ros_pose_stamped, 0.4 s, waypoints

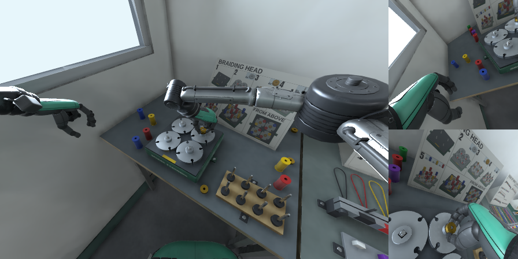R 532 -28 90, 0 0 -100, 45 -89 0, 18, tips 14 30 124, 23 64 125, 6 62 124, -10 43 56, -22 42 51. L 467 388 157, 0 0 -100, -97 26 0, 38, tips 15 -20 124, 24 -73 125, 6 -73 126, -10 -40 66, -21 -39 60. Base. Head 1 36. Camera 155 1 469, 71 1 -71, 2 -100 0
right_pose: {position: {x: 0.5324, y: -0.0284, z: 0.0899}, orientation: {x: 0.973, y: 0.231, z: 0.000, w: 0.001}}
right_gripper: {position: 0.0183}
right_thumb: {thumb_x: 0.0140, thumb_y: 0.0297, thumb_z: 0.1240}
right_index: {index_x: 0.0230, index_y: 0.0639, index_z: 0.1249}
right_middle: {middle_x: 0.0058, middle_y: 0.0622, middle_z: 0.1240}
right_ring: {ring_x: -0.0102, ring_y: 0.0428, ring_z: 0.0558}
right_little: {little_x: -0.0218, little_y: 0.0417, little_z: 0.0511}
left_pose: {position: {x: 0.4665, y: 0.3879, z: 0.1570}, orientation: {x: 0.610, y: -0.793, z: -0.001, w: 0.002}}
left_gripper: {position: 0.0381}
left_thumb: {thumb_x: 0.0149, thumb_y: -0.0201, thumb_z: 0.1242}
left_index: {index_x: 0.0235, index_y: -0.0730, index_z: 0.1253}
left_middle: {middle_x: 0.0062, middle_y: -0.0733, middle_z: 0.1256}
left_ring: {ring_x: -0.0095, ring_y: -0.0403, ring_z: 0.0658}
left_little: {little_x: -0.0215, little_y: -0.0389, little_z: 0.0599}
base: {forward: 0.0000, left: 0.0000, turn_left: 0.000}
head: {pan: 0.017, tilt: 0.628}

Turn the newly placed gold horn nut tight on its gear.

right_pose: {position: {x: 0.5338, y: -0.0293, z: 0.0903}, orientation: {x: 0.969, y: 0.247, z: -0.004, w: 0.000}}
right_gripper: {position: 0.0203}
right_thumb: {thumb_x: 0.0141, thumb_y: 0.0283, thumb_z: 0.1241}
right_index: {index_x: 0.0231, index_y: 0.0657, index_z: 0.1250}
right_middle: {middle_x: 0.0058, middle_y: 0.0639, middle_z: 0.1240}
right_ring: {ring_x: -0.0106, ring_y: 0.0422, ring_z: 0.0562}
right_little: {little_x: -0.0214, little_y: 0.0415, little_z: 0.0514}
left_pose: {position: {x: 0.4669, y: 0.3882, z: 0.1570}, orientation: {x: 0.610, y: -0.793, z: -0.001, w: 0.002}}
left_gripper: {position: 0.0382}
left_thumb: {thumb_x: 0.0151, thumb_y: -0.0200, thumb_z: 0.1241}
left_middle: {middle_x: 0.0062, middle_y: -0.0735, middle_z: 0.1256}
left_little: {little_x: -0.0211, little_y: -0.0392, little_z: 0.0596}
head: {pan: 0.020, tilt: 0.629}
